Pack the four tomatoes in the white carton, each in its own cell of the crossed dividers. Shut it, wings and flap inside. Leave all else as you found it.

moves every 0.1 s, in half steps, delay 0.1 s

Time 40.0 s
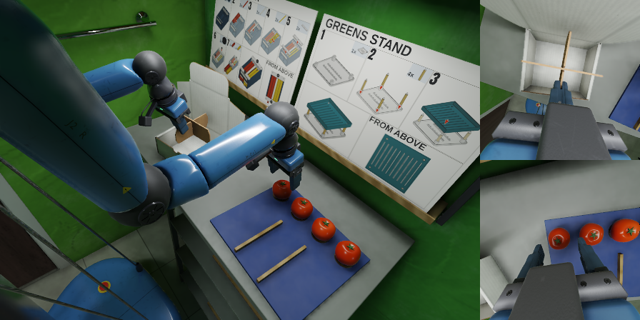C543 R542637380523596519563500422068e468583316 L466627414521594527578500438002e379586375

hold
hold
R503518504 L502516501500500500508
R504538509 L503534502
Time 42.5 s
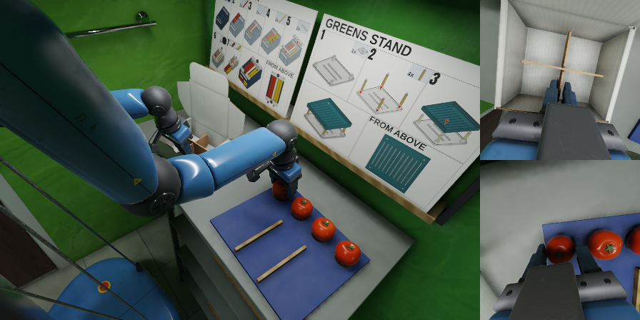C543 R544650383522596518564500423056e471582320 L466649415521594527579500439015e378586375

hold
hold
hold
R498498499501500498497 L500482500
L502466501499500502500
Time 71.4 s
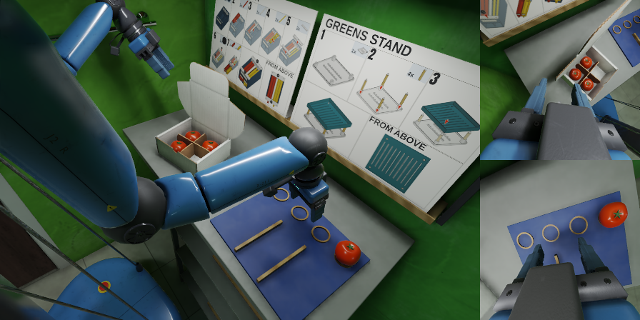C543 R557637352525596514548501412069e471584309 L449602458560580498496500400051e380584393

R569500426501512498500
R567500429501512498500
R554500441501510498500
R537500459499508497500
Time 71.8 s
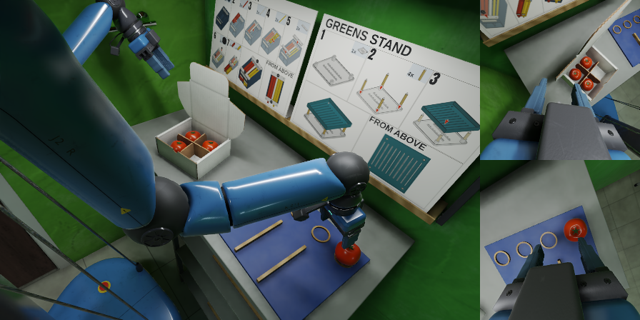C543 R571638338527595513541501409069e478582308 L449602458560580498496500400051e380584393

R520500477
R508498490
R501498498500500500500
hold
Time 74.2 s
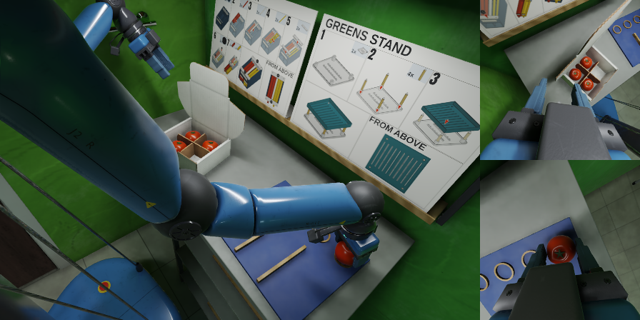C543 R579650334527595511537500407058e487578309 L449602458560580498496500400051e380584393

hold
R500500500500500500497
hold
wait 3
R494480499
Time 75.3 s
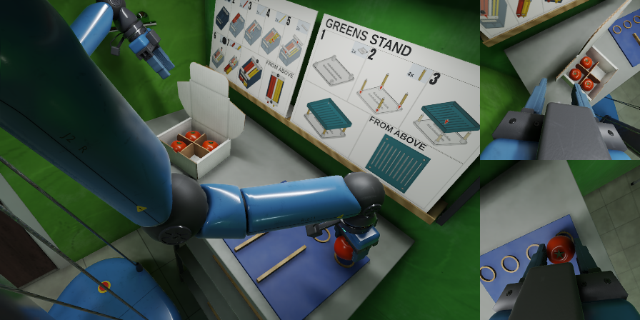C543 R576643334528595512538500407054e482580308 L449602458560580498496500400051e380584393

R427476565500488500500
R424488575500488500500
R423490576500488500500
R424490575500488500500
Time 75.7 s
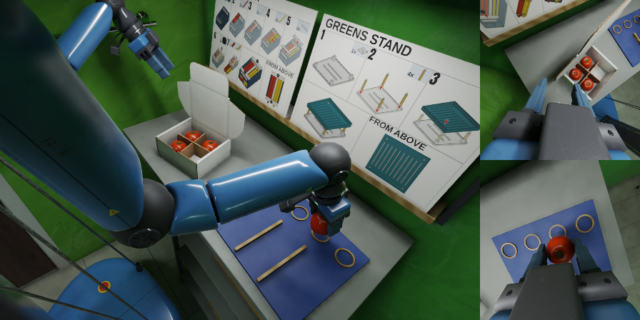C543 R558636349527595514547500411055e468585309 L449602458560580498496500400051e380584393

R424490575500486500500
R423490576503486499500
R422490575503488499500
R423490576502488501500
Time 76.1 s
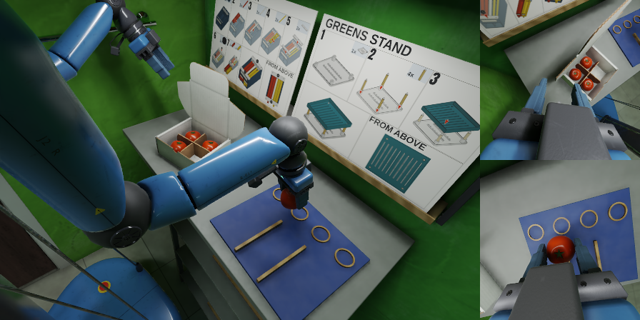C543 R540634366527595517555500416055e460586308 L449602458560580498496500400051e380584393

R424490575502486501500
R424490575500486500500
R423490576500486500500
R422490575502486501500
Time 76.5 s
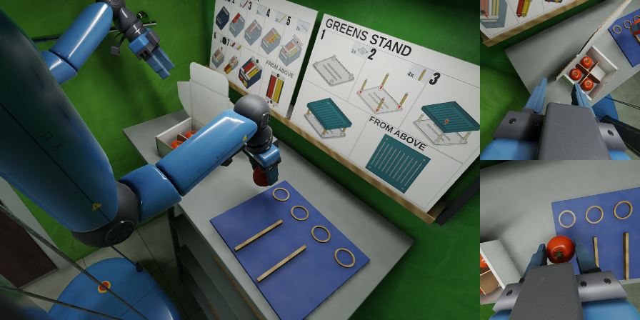C543 R525632380525595519562499422055e457586309 L449602458560580498496500400051e380584393

R421490573502486501500
R420490570500486500500
R416494568500486500500
R411498561502488501500
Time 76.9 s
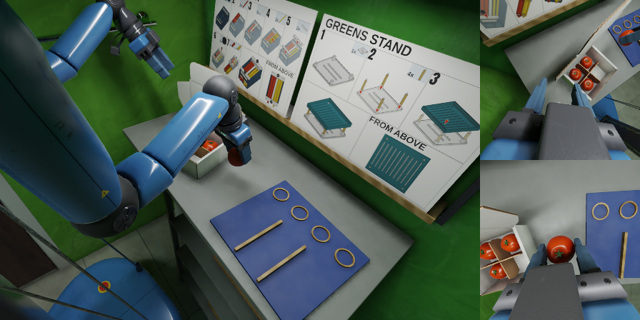C543 R507630396523595522570499429055e456586313 L449602458560580498496500400051e380584393

R408500554503488499500
R406504542503486499500
R408506529502486501500
R428506519499490502500
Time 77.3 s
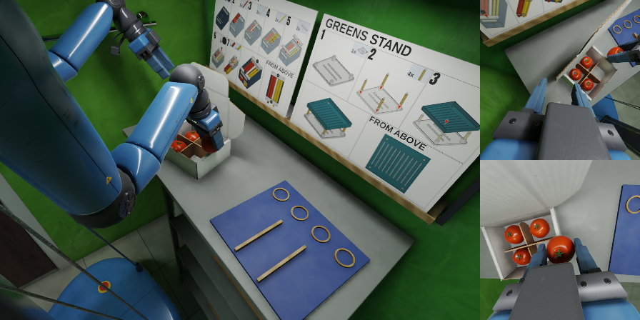C543 R486630407522594525577499436055e453585316 L449602458560580498496500400051e380584393

R455506511500494500500
R478502506
hold
R500498500
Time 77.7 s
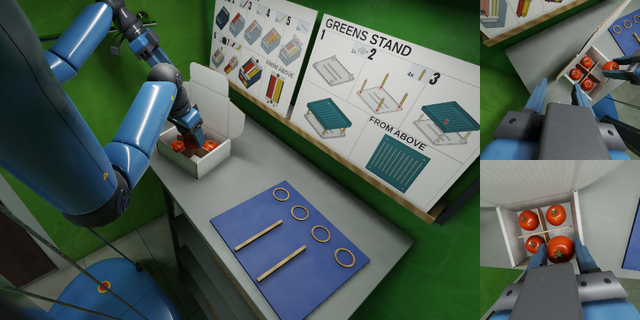C543 R474631410521594526580499440054e451585316 L449602458560580498496500400051e380584393

hold
R500500500499500502500
R503508499495500504500
R503516499492498507500
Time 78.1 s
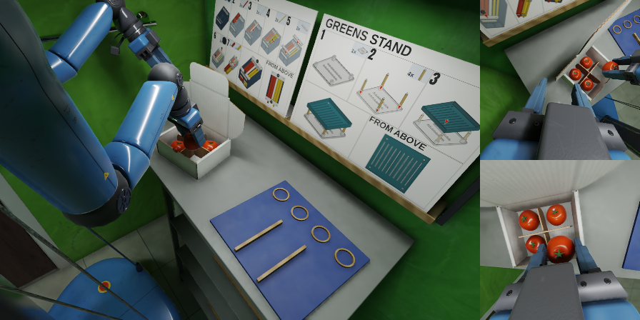C543 R475632410519595525580500440054e452585317 L449602458560580498496500400051e380584393

R505524498487498511500
R507530499486498513500
R504538500491498509500
R501542498
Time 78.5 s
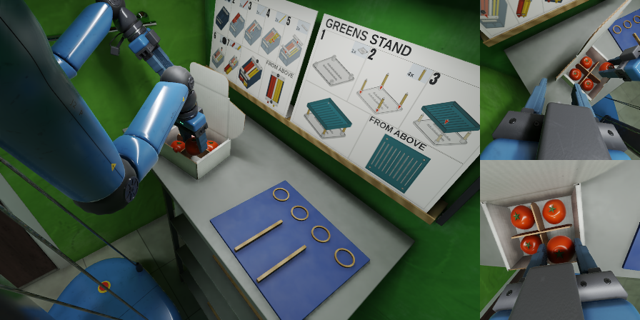C543 R476638410512598517581500441054e453584321 L449602458560580498496500400051e380584393

R498534499499500502500
R496524500
R496514503
R495510504
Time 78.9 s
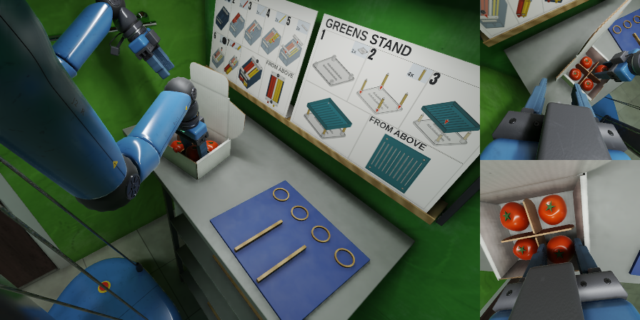C543 R475645410510598515581501441054e454584323 L449602458560580498496500400051e380584393

R496514503
R498520499
R500522500
R500518500
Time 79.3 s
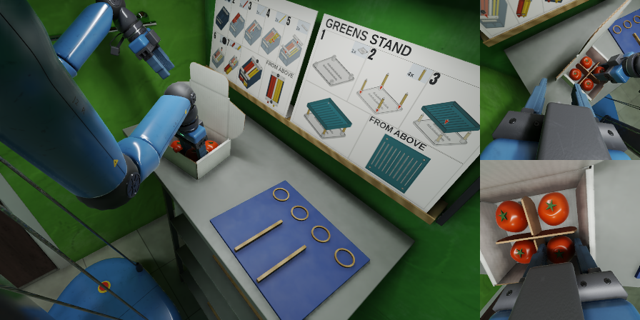C543 R475649411510598515581501441054e453584323 L449602458560580498496500400051e380584393

R500510500
hold
hold
R501502498500500500503
hold
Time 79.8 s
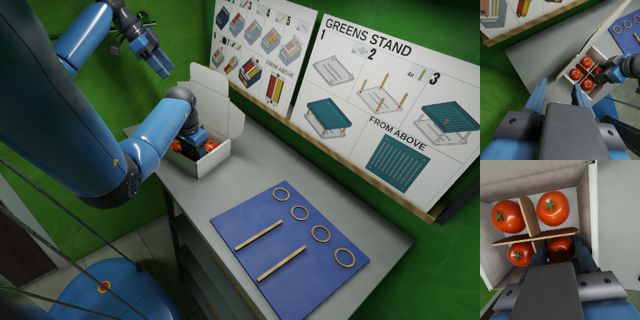C543 R475651411510598516581501441054e454584324 L449602458560580498496500400051e380584393

R500492500
R498472499
R500448500
R503428499501498498500
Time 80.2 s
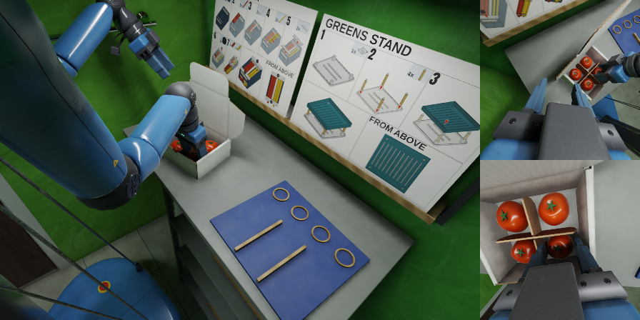C543 R475647411510598516581501441057e454584323 L449602458560580498496500400051e380584393

R513422493503490499500
R531430485509480500500
R545438481512472502497
R552442481515468502500
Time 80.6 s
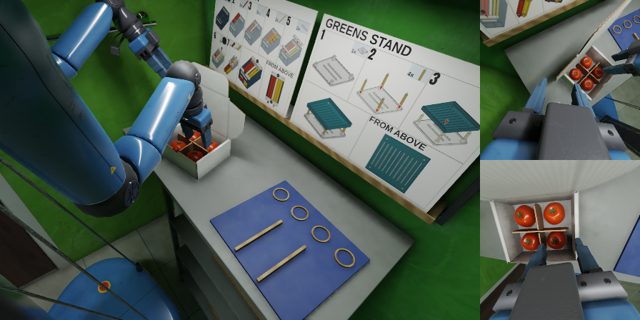C543 R479630409508597522587504451057e454585320 L449602458560580497496500400051e380584393

R552446485516466500500
R552448492514466499500
R552452497513466498500
R553456504514466496497
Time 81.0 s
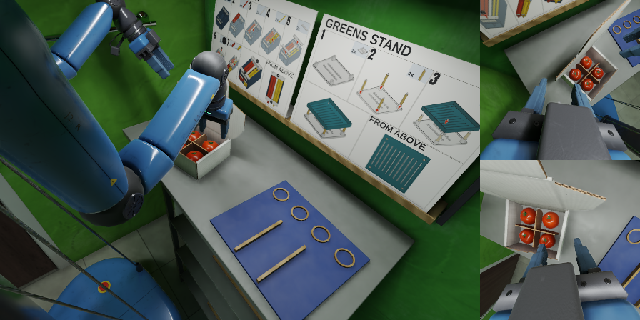C543 R493617406499594535597509479054e458585317 L449602457560580498496500400051e380584393

R554458510512468495500
R555460512512466495500
R555460512512466495500 L502504501
R554460514510466494500 L504514505
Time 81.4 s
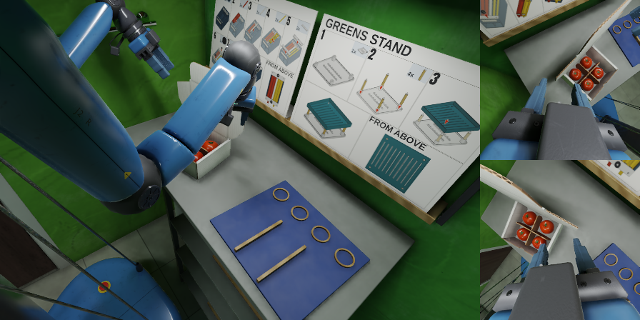C543 R503609409493590542600507503051e463583321 L449602458560580498496500400051e380584393

R552466517511466492500 L506524510
R547476519513468493500 L507532513
R529492518509476496500 L507532513
R506516515 L505526512
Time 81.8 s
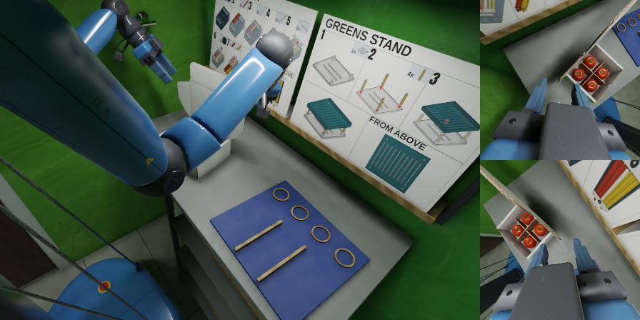C543 R514603413484587548596501530051e474579328 L451609460560580497496500400051e380584394

R492522510 L503516506
R491512504
hold
hold
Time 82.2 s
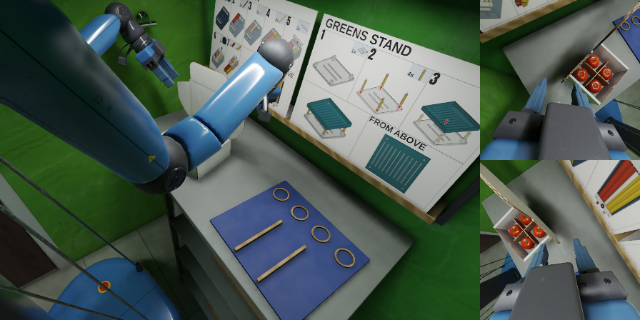C543 R513606415484587548595501530051e473579328 L451611461560580498496500400051e380584394

L500500500
R499508502500500500488 L505506498500500500490
R493520505501500498500 L513514493
R486532508501500498475 L516522488498500499477
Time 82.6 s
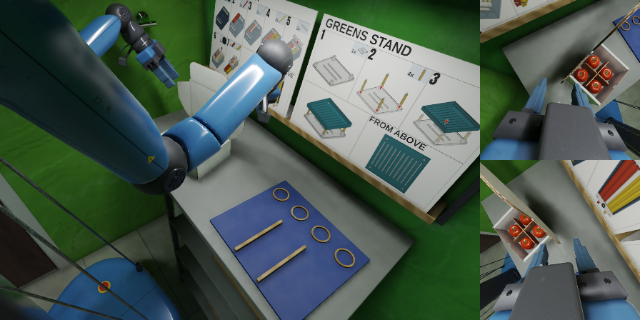C543 R513608415485587548595500530051e472579328 L453613461560580497496500400051e380584393

R483538511 L517526486
R484530507500504500486 L510522485500496500477
R487516499500512500500 L500512484500486500500
R487506490500522500500 L494502483500478500500
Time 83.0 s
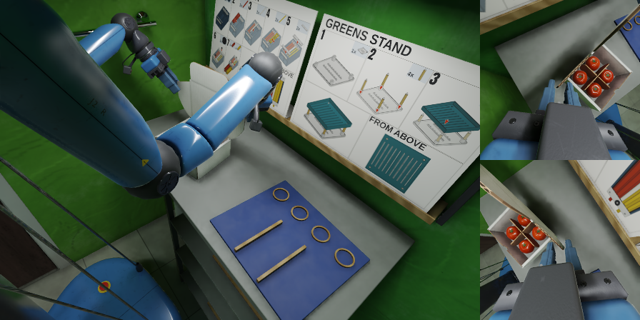C543 R510614417486587548596500528022e470580327 L455617458560580499498499400022e380584392

R484500487500528500500 L489500478502472501500
R480498487500532500496 L489498475502468501496
R477498487502534501500 L492498473500466500500
R473498492502534501497 L499500470499466497500
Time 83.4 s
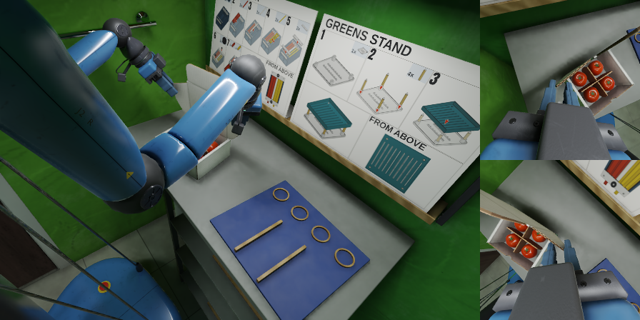C543 R507615413498587550600499505019e464583322 L453617454558580513521501402019e376586382

R470498497502534501500 L502500467499466497500
R470498500502534501497 L505498466498466499495
R472500501502534501500 L507500467498466499500
R473500503502534501496 L509500471501466498496
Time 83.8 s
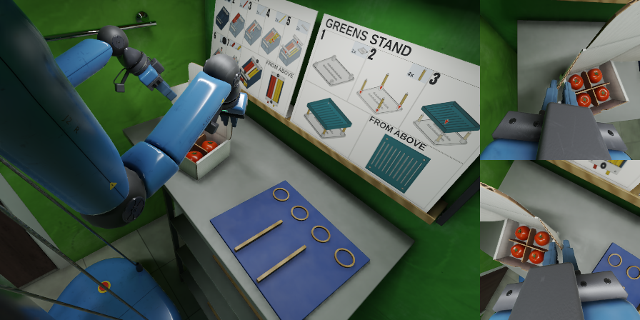C543 R500615412513586549597499475014e457585315 L453617446552580530550500413014e369587372

R474500506502534501500 L513500473500466500500
R475500509499534502497 L516500475498466499497
R475502511499534502500 L517500477498468499500
R480502512500532500500 L517502482500470500494
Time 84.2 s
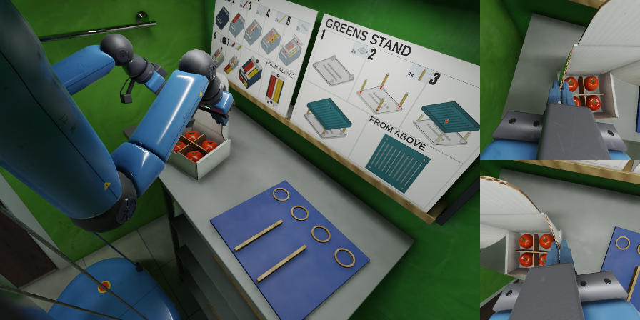C543 R495615413525586543587500450006e454586315 L456617441542580542571500429006e367587371

R484502512500528500495 L518500485500472500500
R490500510500518500500 L513500489500480500500
R497500505500508500500 L505500496
hold
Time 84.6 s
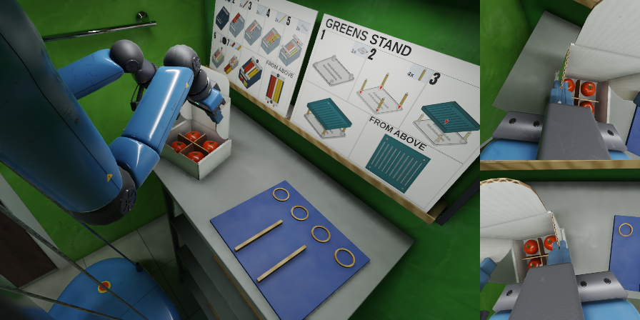C543 R492615415531586539579500438002e454585317 L458617438536580549581500441002e369587372

hold
R497504494507500495500 L497504494506500494500
R491510488513500489500 L492510489513500489500
R486514481519502486500 L486516483519500486500
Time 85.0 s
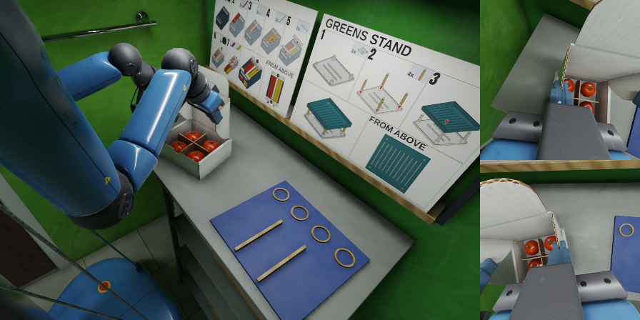C543 R492615414534584543579500438002e453586315 L458618438538577552581500441002e367587371

R482518479524502481500 L483520481524500481500
R483522477526500478500 L483524481525498480500
R485524478526500478500 L485526482526498478500
R487524482526500478500 L487528486526500478500
